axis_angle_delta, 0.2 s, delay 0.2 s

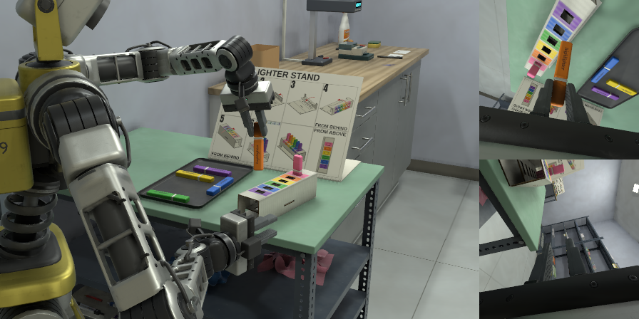R 423 -106 917, 92 39 0, 0 -1 100, 22. L 505 124 1048, 37 19 -91, -71 69 -14, 21. Base. Camera -81 -1064 1434, 39 86 -33, 91 -41 1

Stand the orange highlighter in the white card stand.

right position: 0.0 0.0 0.0
left position: 6.8 -1.8 -1.9; rotation: 0.66 -0.41 -0.63 27.6; gripper: 0.0
